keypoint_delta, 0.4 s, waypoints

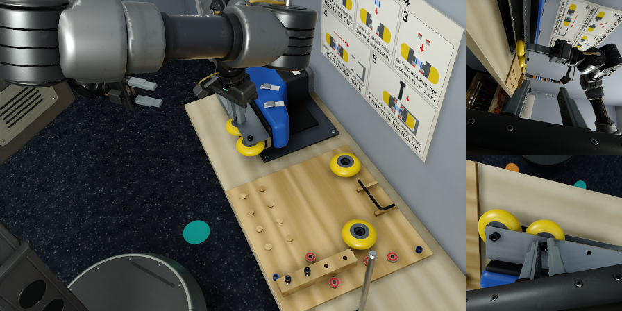R -87 776 822, 0 100 0, -72 0 69, 12. L -297 723 875, 92 0 -40, 0 -100 -1, 46. Camera 1605, -10 74 66, 99 13 0

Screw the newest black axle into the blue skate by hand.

R500500500511499491489499511 L501500500500500500500500500
